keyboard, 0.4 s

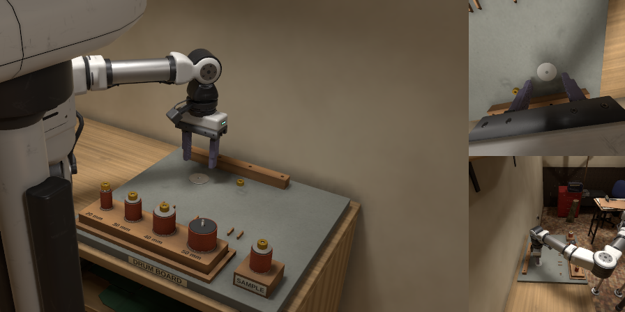R -42 575 1088, 0 100 0, -88 0 47, 58. Base. Camera 1455, 3 46 89, 100 -7 0

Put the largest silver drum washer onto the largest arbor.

> f31
